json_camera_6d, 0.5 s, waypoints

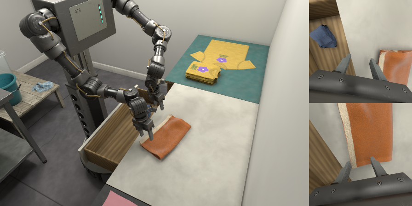R -44 181 1159, 17 80 57, 78 24 -57, 58. L 27 18 1343, 20 70 68, 63 44 -64, 56. Base. Camera 1772, -3 -75 -67
{"right": {"position": [-0.044, 0.181, 1.159], "rotation": [0.595, -0.549, 0.587, 0.785, 0.241, -0.571], "gripper": 0.058}, "left": {"position": [0.027, 0.018, 1.343], "rotation": [0.750, -0.558, 0.354, 0.629, 0.438, -0.642], "gripper": 0.056}, "base": [0.000, 0.000, 0.000]}

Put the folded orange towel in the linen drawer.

{"right": {"position": [-0.044, 0.182, 1.159], "rotation": [0.595, -0.550, 0.586, 0.785, 0.241, -0.571], "gripper": 0.058}, "left": {"position": [0.076, 0.057, 1.300], "rotation": [0.614, -0.649, 0.449, 0.767, 0.356, -0.534], "gripper": 0.056}, "base": [0.000, 0.000, 0.000]}
